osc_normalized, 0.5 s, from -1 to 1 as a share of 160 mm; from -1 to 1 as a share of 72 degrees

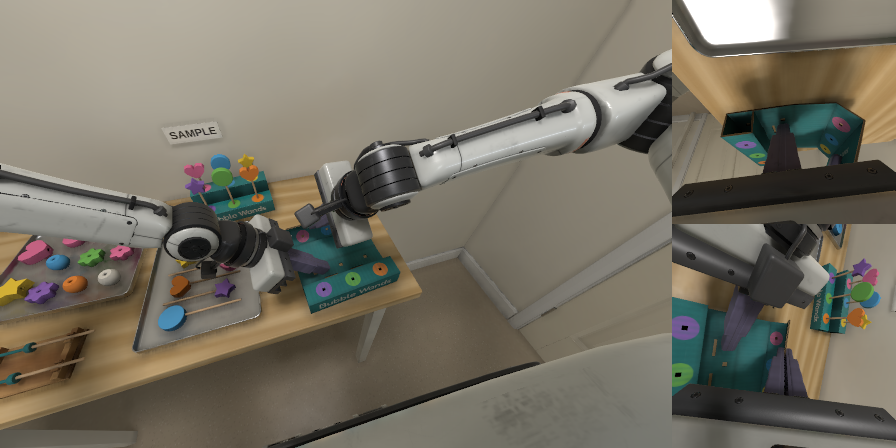R 483 -58 79, 55 28 -79, 80 10 59, 2. L 406 -55 19, 9 -65 -75, 99 14 1, 0. Base. Camera 145 -18 444, 65 -17 -74, -25 -97 0

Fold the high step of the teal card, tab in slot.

[-0.103, -0.011, 0.141, -0.009, 0.055, 0.000, 0.76, 0.000, 0.000, 0.000, 0.000, 0.000, 0.000, 1.00, 0.000, 0.000, 0.000]
